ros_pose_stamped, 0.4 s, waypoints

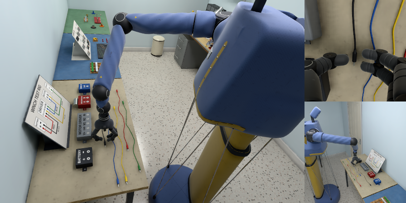R 648 72 32, -2 7 -100, -94 -35 -1, 24, tips 0 -24 159, 15 22 161, -15 22 161. Base. Camera 406 807 1017, -1 -77 -64, -99 -9 13
pose: {position: {x: 0.6483, y: 0.0715, z: 0.0317}, orientation: {x: -0.821, y: 0.569, z: 0.030, w: 0.024}}
gripper: {position: 0.0242}
thumb: {thumb_x: 0.0000, thumb_y: -0.0243, thumb_z: 0.1588}
index: {index_x: 0.0152, index_y: 0.0223, index_z: 0.1605}
middle: {middle_x: -0.0152, middle_y: 0.0223, middle_z: 0.1605}
base: {forward: 0.0000, left: 0.0000, turn_left: 0.000}

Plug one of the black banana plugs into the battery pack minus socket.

pose: {position: {x: 0.6479, y: 0.0732, z: 0.0315}, orientation: {x: -0.821, y: 0.569, z: 0.030, w: 0.021}}
gripper: {position: 0.0207}
thumb: {thumb_x: 0.0000, thumb_y: -0.0218, thumb_z: 0.1573}
index: {index_x: 0.0152, index_y: 0.0198, index_z: 0.1591}
middle: {middle_x: -0.0152, middle_y: 0.0198, middle_z: 0.1591}
base: {forward: 0.0000, left: 0.0001, turn_left: 0.000}
